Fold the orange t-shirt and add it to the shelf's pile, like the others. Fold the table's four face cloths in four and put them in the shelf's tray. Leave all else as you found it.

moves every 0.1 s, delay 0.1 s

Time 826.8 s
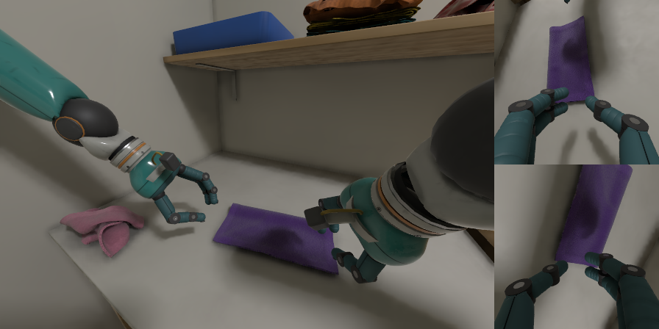C524 R534552299497588548489452587023t500479645i512519646m488519647e602485238 L479551320567574509463543418022t500521645i512481646m488481646e397447302 E526524

R497494501498496499500 L495492504497502499500e509486501
R497494501498496499500 L496495503497502499500e499496498
R496491503497495498500 L497492505495503498500e499496498
R494487505496493497500 L497487507493504497500e502494499
R494488505496493497500 L497487507493504497500e501495499
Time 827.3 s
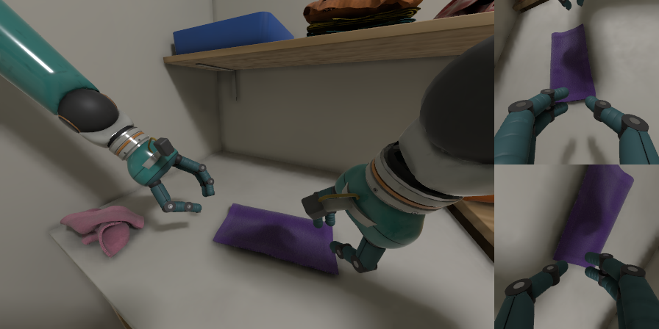C524 R532549300496590544480457588023t500479645i512519646m488519647e600479242 L476546323569573500459538417022t500521645i512481646m488481646e399442301 E526524

R494490504496495498500 L498489506495503498500e502497500
R496493502498497499500 L499493504497502499500e501499500
hold
hold
hold
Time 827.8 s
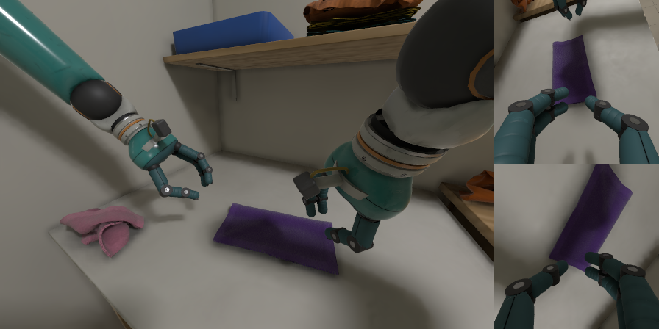C524 R530545301495592540472461588023t500479645i512519646m488519647e598476244 L476542324570571492457533416022t500521645i512481646m488481646e399441301 E526524

R499500503499498499500t500498500i500502500m500503500
R497500505498495498500t500491500i500509500m500509500
R496500507497493498500t500492500
R495500509496491498500
R493501510495490497500
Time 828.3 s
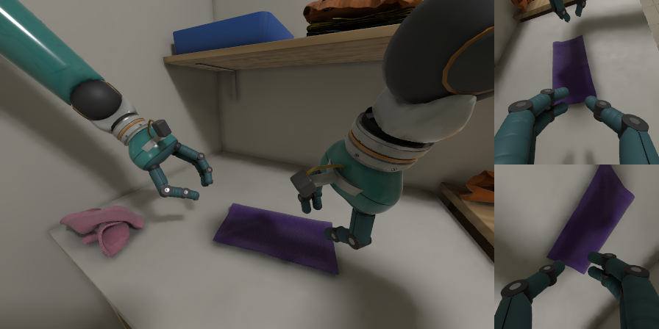C524 R529545303495593536464465586037t500472645i512526646m488526647e595475246 L475542325570571492457534416022t500521645i512481646m488481646e399441301 E526524

R493501510495489497500
R493502510495488497500
R494503510495488497500
R493503510495489497500
R493503510495489496500
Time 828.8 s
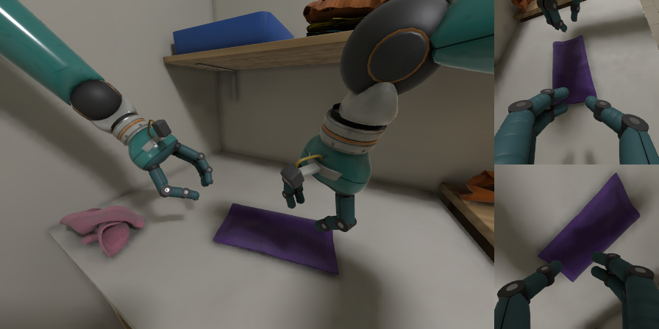C524 R525546309493596525444475579040t500471645i512528646m488528647e588474252 L476542325570571492457534416022t500521645i512481646m488481646e399441301 E526524

R494504509495488496500
R494505509495488497500
R494505509496489497500
R494505509496489497500
R493506508495488497500
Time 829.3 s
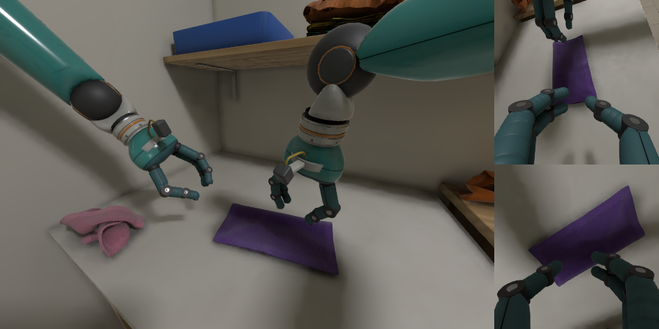C524 R521549313495599515427486567040t500471645i512528646m488528647e579475257 L476542325570571492457534416022t500521645i512481646m488481646e399441301 E526524

R493507508495488497500
R494508508496489496500
R495509507496489497500
R495514507496489498500
R495520507496489498500
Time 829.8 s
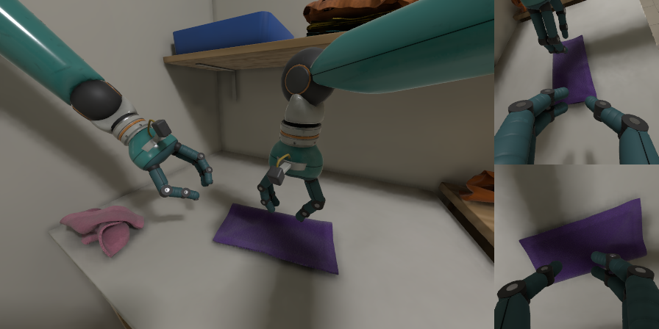C524 R518553317498600506413496550040t500471645i512528646m488528647e567478260 L476542325570571492457534416022t500521645i512481646m488481646e399441301 E526524

R495523506497490498500
R495523505498491499500
R497520504498493499500
R498515503499495499500
R499508502500497500500
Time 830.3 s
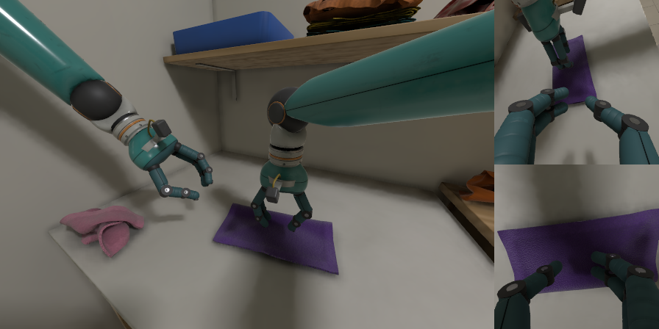C524 R515565320500600500406500535040t500471645i512528646m488528647e556486261 L476542325570571492457534416022t500521645i512481646m488481646e399441301 E526524

R500502501500499500500
R500500500
hold
hold
hold
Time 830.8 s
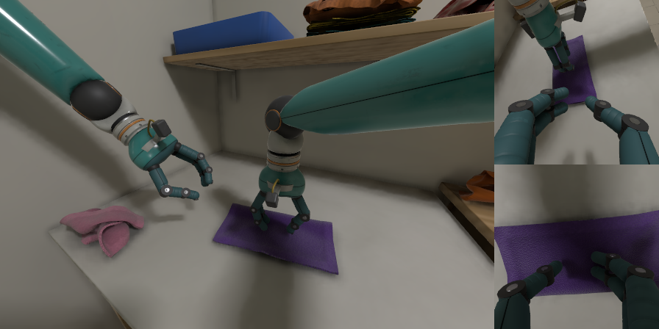C524 R515566320500600500406500533040t500471645i512528646m488528647e556486261 L475542325570571492457534416022t500521645i512481646m488481646e399441301 E526524

hold
R500501500
R500503500
R500505500e499499501
R499505500
R499505500
R500504500
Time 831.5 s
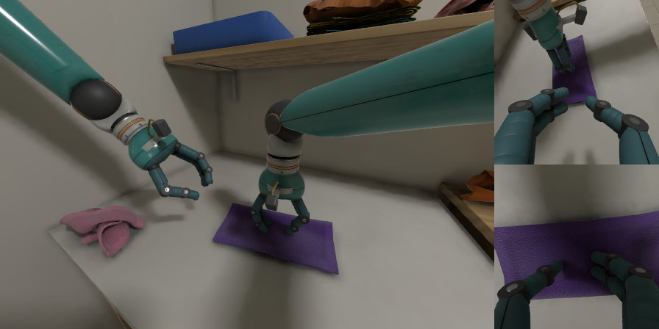C524 R515568320500600500406500533040t500471645i512528646m488528647e555486261 L475542325570571492457534416022t500521645i512481646m488481646e399441301 E526524

R500504500
hold
R500501500
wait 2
R500501500
R500502500
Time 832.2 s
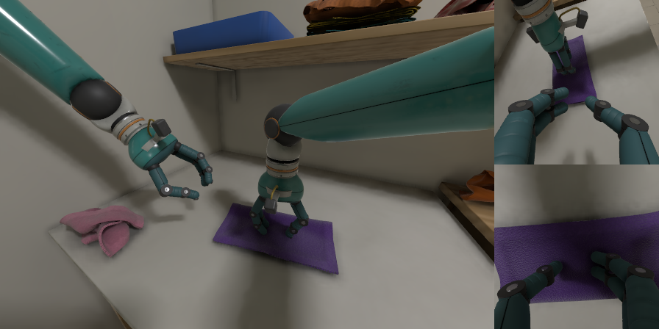C524 R515570320500600500406500533040t500471645i512528646m488528647e555487261 L476542325570571492457534416022t500521645i512481646m488481646e399441301 E526524

R500502500
R500502500
R500502499
R500502500
R501502500i500500501
hold
R500502500500500500500
Rt500499501
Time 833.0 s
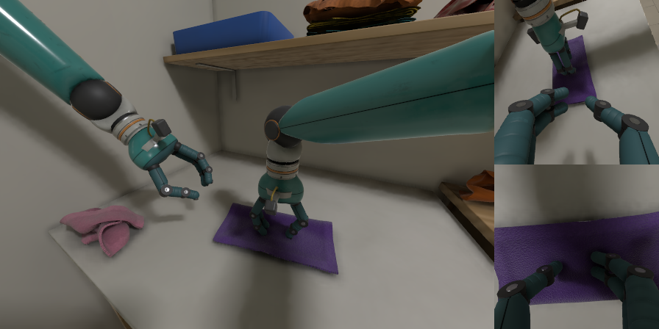C524 R515570320500600500406500533039t500471646i512527647m488527646e555488261 L476542325570571492457534416022t500521645i512481646m488481646e399441301 E526524

hold
Rt500505500i500495500m500496500
hold
Rt500506500i500495500
R501502499t500505500i500495500m500496500
Rt500505500i500495500m500496500
Rt500506500i500495500
